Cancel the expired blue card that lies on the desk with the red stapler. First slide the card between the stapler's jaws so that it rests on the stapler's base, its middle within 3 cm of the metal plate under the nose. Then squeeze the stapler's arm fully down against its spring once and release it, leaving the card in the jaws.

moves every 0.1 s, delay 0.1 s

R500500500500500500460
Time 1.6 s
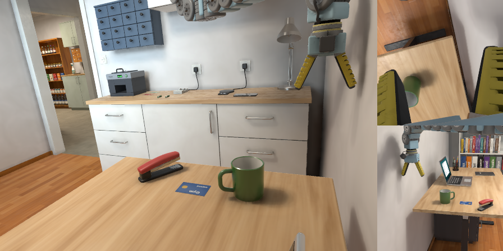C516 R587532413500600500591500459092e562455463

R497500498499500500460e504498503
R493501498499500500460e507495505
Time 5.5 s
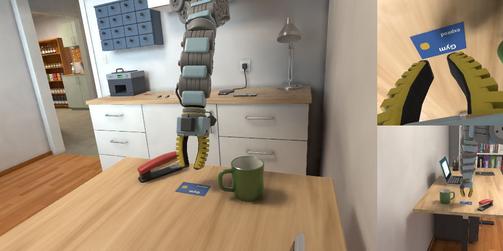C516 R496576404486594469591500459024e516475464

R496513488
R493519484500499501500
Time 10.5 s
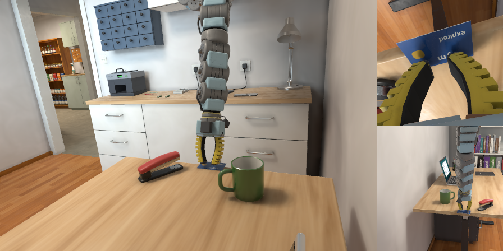C516 R509587432485594469590500457024e526474474

R500500500501500500540
R502500504504500499540
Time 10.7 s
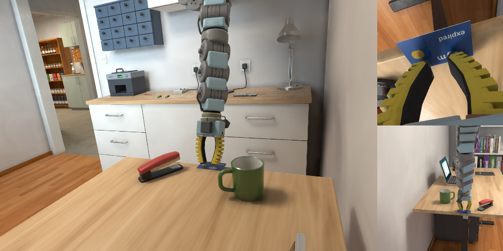C516 R509587432485594469590500457024e526474474

R504500507507500497540
R505501509510499495540e488492485
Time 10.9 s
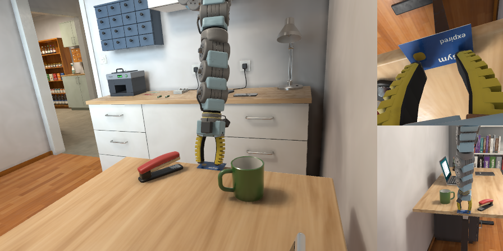C516 R510587433486595473590501457053e525473473

R506501511512498494529e487493484
R507501513513498494500e487493483
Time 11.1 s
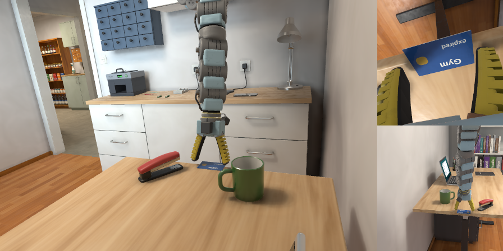C516 R511588436491598482591501458092e522471468

R506499512513499494500e488495485
R506499511511499494500e492497491
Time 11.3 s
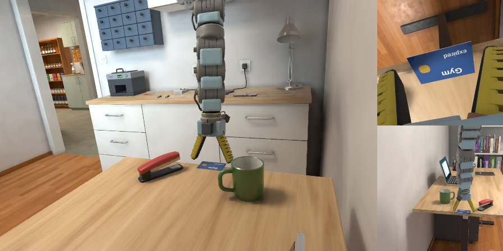C516 R513588438495599491591501459092e520470465

R505501509509499495500e495502495
R503506505506499497500e500509499
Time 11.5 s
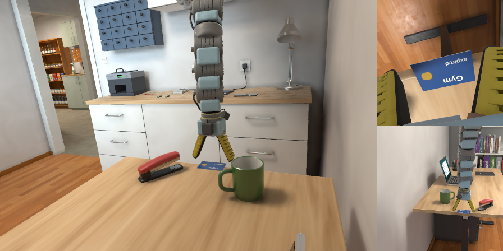C516 R514588440498600496592500460092e519470465

R500510502
R500513501
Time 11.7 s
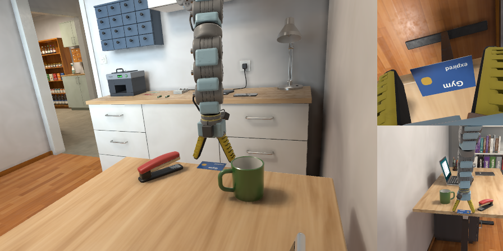C516 R514590441500600500592500460092e519474465

R499512500e505516507
R500507501
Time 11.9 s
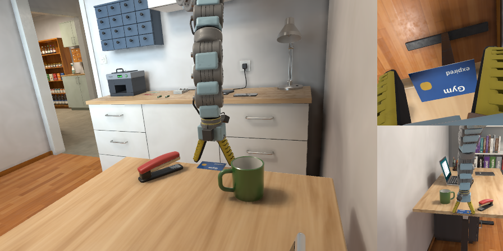C516 R514593441500600501592500460092e520477466

hold
hold
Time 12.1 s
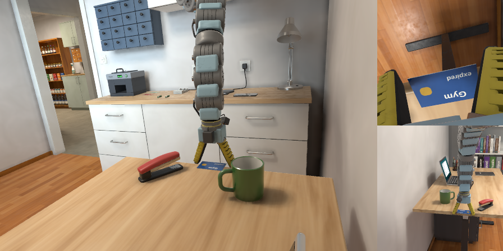C516 R514593441500600500592500460092e521478466

hold
R500500500500500500481
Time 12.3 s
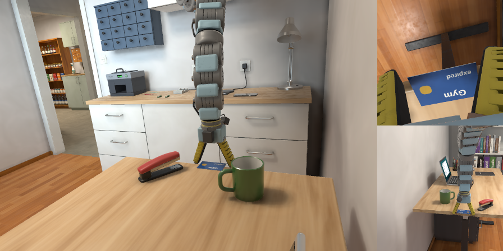C516 R514593441500600500592500460092e521478466

hold
hold
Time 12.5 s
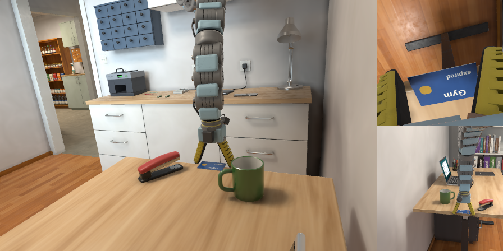C516 R514593441500600500592500460086e521478466

hold
hold
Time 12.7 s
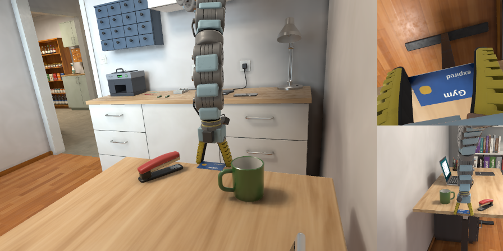C516 R514593441500600500592500460079e521478466

hold
R500492500
R499485500500501500500e505489506
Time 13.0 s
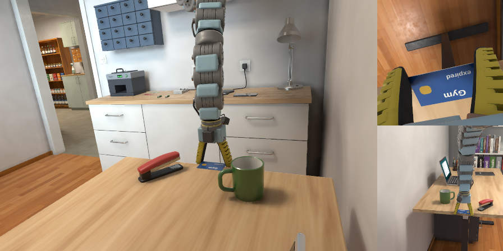C516 R514593441500600500592500460079e520476466

R498486500500504500500e506492510
R496492503500508501500e505495509
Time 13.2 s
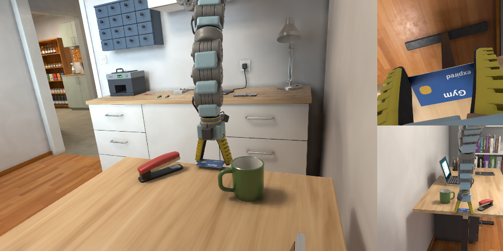C516 R514589441501600500591499459079e521474468

R493495503500512501500e500497505
R492497503501515500500e498499505
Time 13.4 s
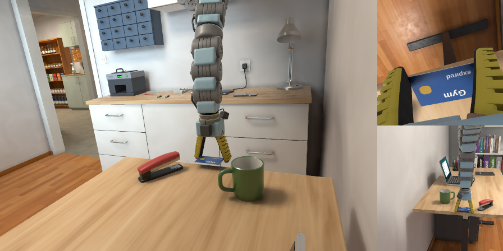C516 R513588441500600500589500454079e521474469

R491499503501516500500
R491500504500517500500
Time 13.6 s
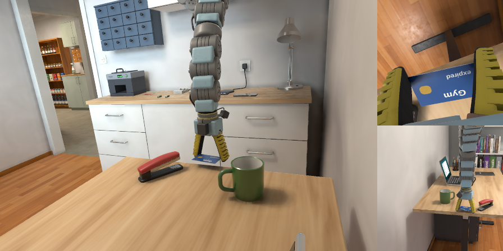C516 R511587442500600500581500442079e520474470

R491500503500517500500
R489501503500517500500
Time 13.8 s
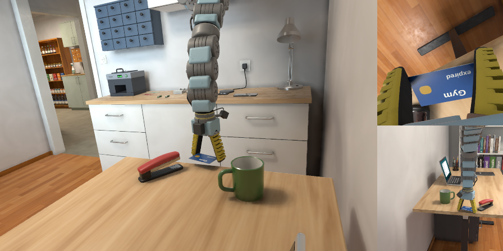C516 R509587443500600500573500432079e519474471

R488502503500517501500
R489503504500515501500
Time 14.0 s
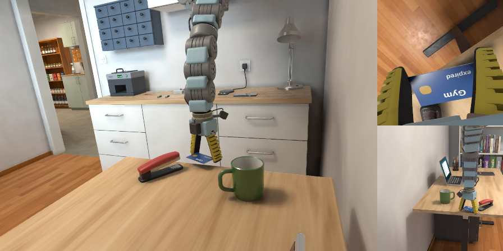C516 R507587444500600500566500425079e518474472

R491503504500512500500
R493502503500509500500
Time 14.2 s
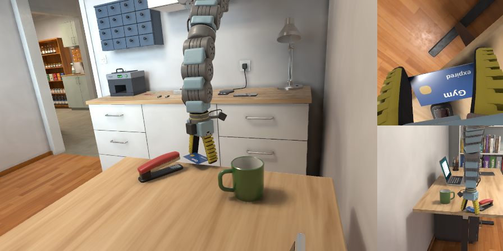C516 R504588445500600500555500416079e517475472

R496501502
hold
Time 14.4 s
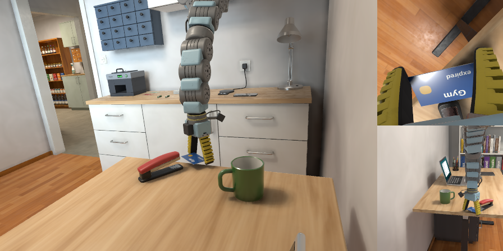C516 R503588445500600500550500413079e516475473

hold
hold
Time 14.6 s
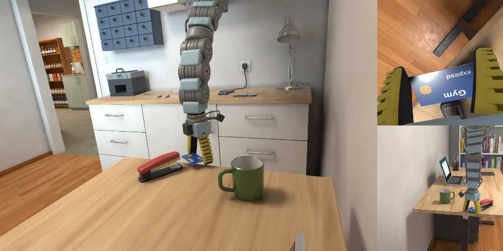C516 R503588445500600500550500413079e516475473

R491501494500501500500
R482502489500501499500
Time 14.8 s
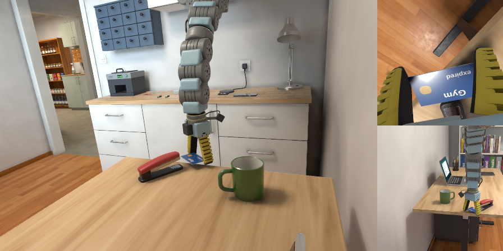C516 R502588445500600501550501413079e516475473

R476502487501501498500
R477501488501501497500
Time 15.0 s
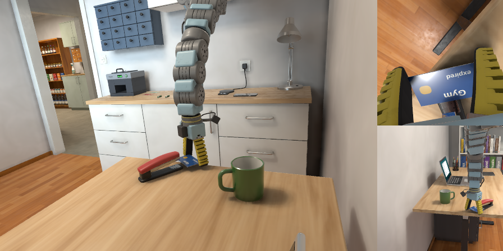C516 R497589442501600501549501413079e513477472

R477500485500500497500
R478502488501500497500
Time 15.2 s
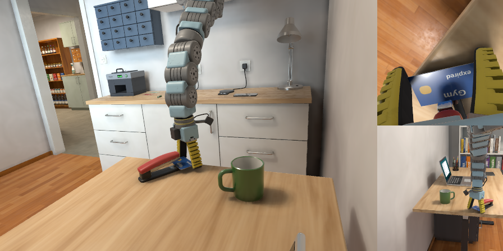C516 R492589439503600502548501412079e509479470

R485503492501500498500
R494504496500500498500
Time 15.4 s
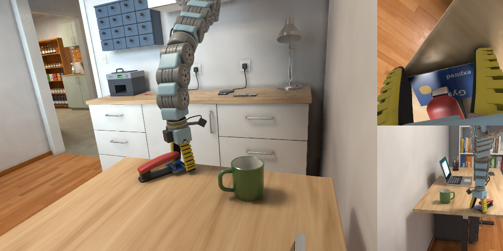C516 R488590437505600504548501412079e504483470

R499504498
R499502501
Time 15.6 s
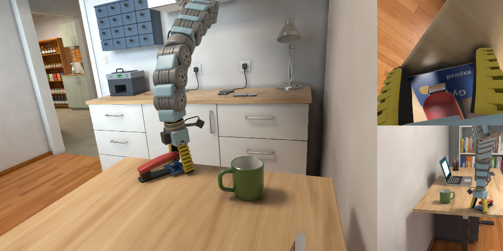C516 R487590436506600503549500413079e502485470

hold
hold
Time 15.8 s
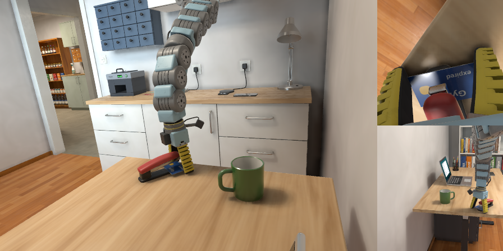C516 R487591436506600503548500413079e501485470

R500500500500500500512
hold
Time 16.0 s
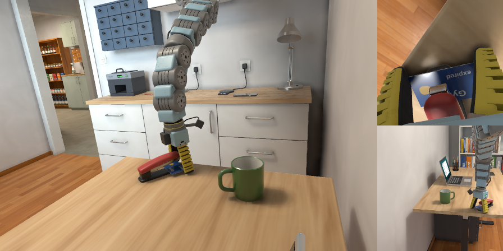C516 R487591437506600503549500413082e501485470

hold
hold
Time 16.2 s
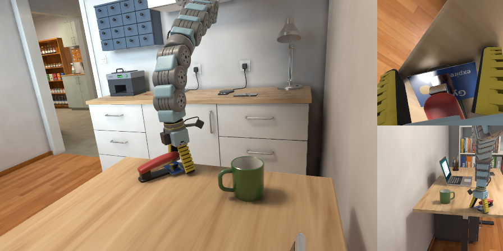C516 R487591436506600503548500413090e501485470

R499498500
R499489499500500501500e504491501
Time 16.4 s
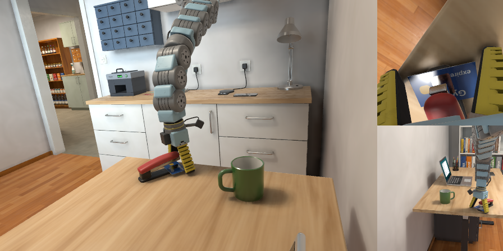C516 R487590437506600503548500413090e501484470

R499478499499500502500e508480501
R498469497499499503500e509472503
